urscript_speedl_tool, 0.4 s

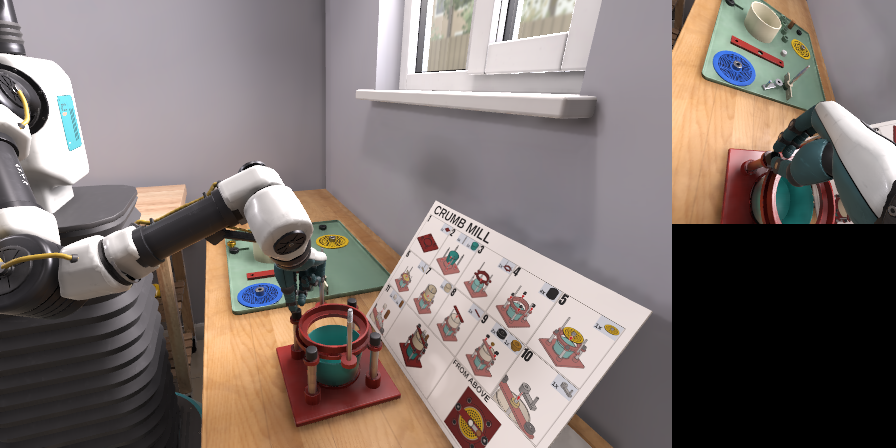R -71 357 544, 2 100 3, 12 -3 99, 5, tips 15 37 124, 21 57 125, 5 57 126, -9 35 65, -20 36 59. Base. Camera 490, 0 36 93, 100 -1 0

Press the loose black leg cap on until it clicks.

speedl(in_tool([0.002, 0.000, 0.004, 0.00, 0.00, 0.00]), a=5)
rq_move(255)
set_thumb([0.000, 0.000, 0.000])
set_index([0.000, 0.000, 0.000])
set_middle([0.000, 0.000, 0.000])
set_ring([-0.001, -0.003, 0.005])
set_little([0.001, -0.002, 0.002])
set_base([0.000, 0.000, 0.000])
